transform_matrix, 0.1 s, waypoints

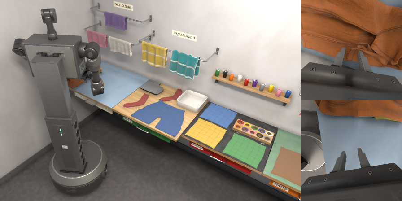R 420 -65 881, 36 3 -93, 90 -29 34, 34. L 646 88 850, 25 -8 -96, -80 54 -26, 36. Base. Camera -1497 -747 2112, 80 3 -60, 5 -100 3
right matrix: 0.259 0.897 0.359 0.420 0.957 -0.289 0.030 -0.065 0.131 0.335 -0.933 0.881; gripper: 0.034
left matrix: -0.542 -0.801 0.254 0.646 -0.838 0.540 -0.084 0.088 -0.070 -0.259 -0.963 0.850; gripper: 0.036
base: 0.000 0.000 0.000

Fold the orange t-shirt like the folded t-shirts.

right matrix: 0.259 0.897 0.358 0.420 0.957 -0.289 0.031 -0.065 0.132 0.334 -0.933 0.882
left matrix: -0.546 -0.802 0.242 0.646 -0.835 0.546 -0.075 0.087 -0.072 -0.243 -0.967 0.845
